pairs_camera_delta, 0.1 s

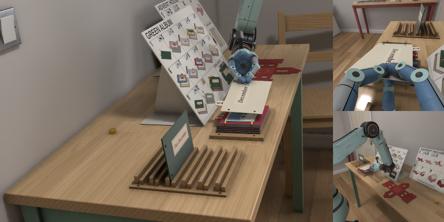R 224 -84 1334, -8 57 -81, -75 51 43, 0, tips 0 -7 146, 6 2 146, -7 5 146. Base. Camera 503, -11 -93 -35

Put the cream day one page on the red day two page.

position x=-8 y=+10 z=-19 rotation rx=+0.0 ry=+0.5 rz=-1.5 grip=+21 thumb thumb_x=+0 thumb_y=+20 thumb_z=-12 index index_x=-24 index_y=-13 index_z=-20 middle middle_x=+26 middle_y=-16 middle_z=-21
